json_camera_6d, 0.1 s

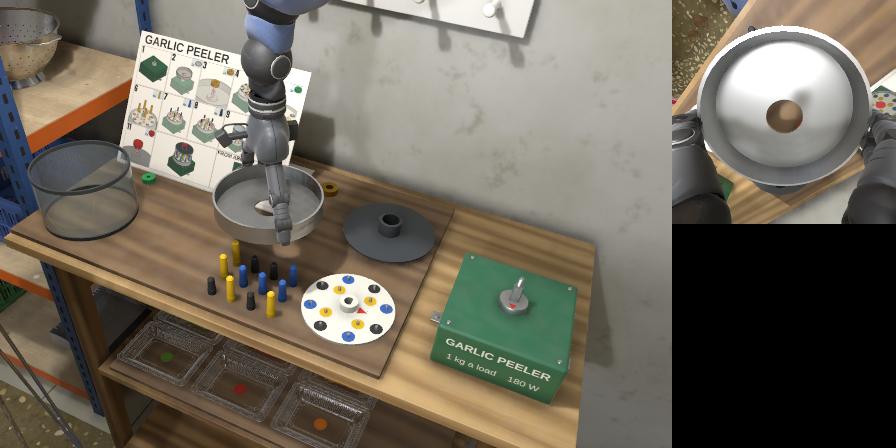R -121 -42 997, -7 77 63, -33 -61 72, 152, tips 0 -108 166, 15 108 166, -15 108 166. Camera 752, 7 -78 -63
{"arm": {"position": [-0.121, -0.042, 0.997], "rotation": [-0.943, 0.158, -0.294, -0.327, -0.615, 0.718], "gripper": 0.152, "thumb": [0.000, -0.108, 0.166], "index": [0.015, 0.108, 0.166], "middle": [-0.015, 0.108, 0.166]}}

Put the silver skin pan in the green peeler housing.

{"arm": {"position": [-0.070, -0.032, 0.980], "rotation": [-0.943, 0.158, -0.292, -0.325, -0.612, 0.721], "gripper": 0.152, "thumb": [0.000, -0.092, 0.174], "index": [0.015, 0.096, 0.173], "middle": [-0.015, 0.095, 0.173]}}
